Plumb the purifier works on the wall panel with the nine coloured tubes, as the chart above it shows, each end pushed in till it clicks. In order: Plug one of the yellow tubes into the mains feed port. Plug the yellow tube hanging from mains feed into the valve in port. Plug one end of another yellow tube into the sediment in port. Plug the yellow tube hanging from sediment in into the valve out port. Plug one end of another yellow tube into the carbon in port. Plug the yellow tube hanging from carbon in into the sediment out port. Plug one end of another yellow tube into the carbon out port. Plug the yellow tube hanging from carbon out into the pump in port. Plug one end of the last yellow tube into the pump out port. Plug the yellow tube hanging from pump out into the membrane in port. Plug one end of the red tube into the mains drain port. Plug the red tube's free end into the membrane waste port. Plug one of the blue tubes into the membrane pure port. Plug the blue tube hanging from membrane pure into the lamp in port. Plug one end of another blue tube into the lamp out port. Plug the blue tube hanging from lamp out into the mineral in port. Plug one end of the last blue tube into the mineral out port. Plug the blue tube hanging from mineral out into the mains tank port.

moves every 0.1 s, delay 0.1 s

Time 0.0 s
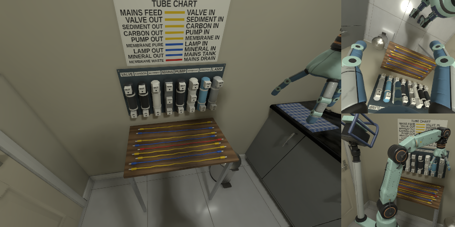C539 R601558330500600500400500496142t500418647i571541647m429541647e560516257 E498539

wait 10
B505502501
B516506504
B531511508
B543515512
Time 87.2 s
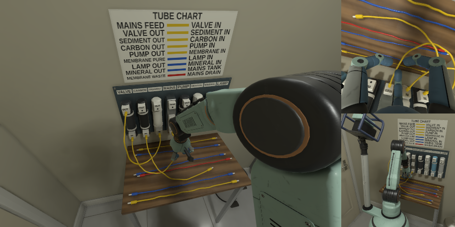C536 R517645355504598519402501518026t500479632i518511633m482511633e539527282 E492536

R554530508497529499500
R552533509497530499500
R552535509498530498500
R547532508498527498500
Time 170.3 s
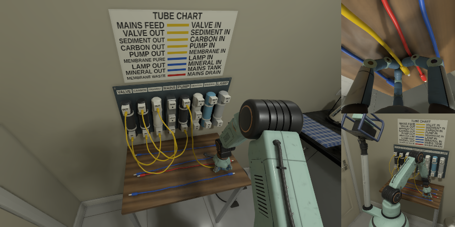C536 R576690361514599508577484562009t500496633i516510633m487508633e559552312 E492536

Rt500511491i484490488m516491488
Rt500520480i472483472m528484472
Rt500523476i470481466m528484467
Rt500519482i474483474m523486475
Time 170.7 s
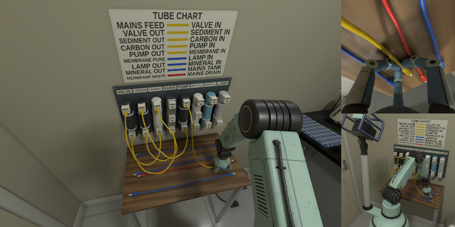C536 R576690360514599508577484562001t500499630i512510631m492505629e559553312 E492536

Rt500515487i478485480m520488481
Rt500512490i482487485m516490486
Rt500511492i483488487m514491488
hold
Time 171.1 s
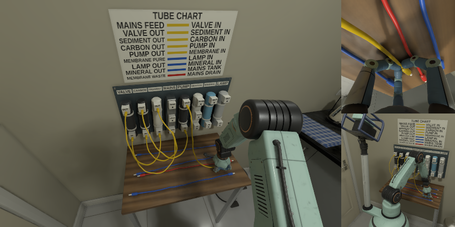C536 R576690360514599508577484562001t500499630i512509631m492505630e559553312 E492536

R500499500t500512491m515491487
R500496499i483488486
R499490499
R498482502500499500500
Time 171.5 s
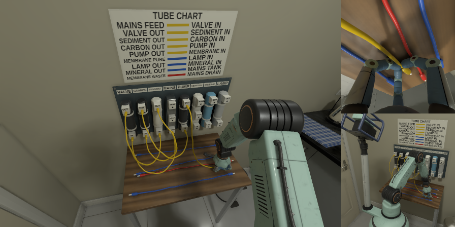C536 R575688360514599508577484562001t500499631i512509631m492505630e559551311 E492536

R498476507501496500500
R497471513501491499500
R496468519501485498500
R494469523501478498500
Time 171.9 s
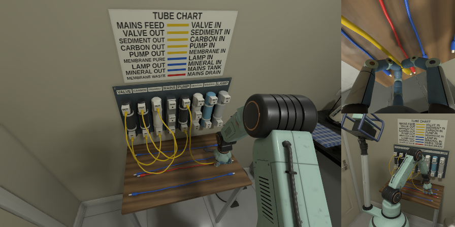C536 R574676366514598512568482571001t500499631i512509631m492505630e558545306 E492536

R492472524502473498500
R489474523502470498500t500514489i481486484m517490485
R486477521502469497500t500516486i478485479m520488480
R483478520502468497500t500519483i475483475m523487476
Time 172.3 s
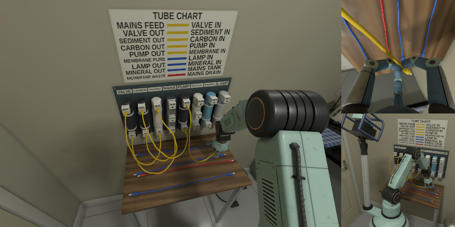C536 R569664376511597520531478592001t500499631i512510631m492505630e556541302 E492536

R479480518503468497500t500521480i472482470m525485471
R476481516503468498500t500523476i470480465m527484466
R474482515502468498500t500524474i469479461m529483462
R474484515502469497500
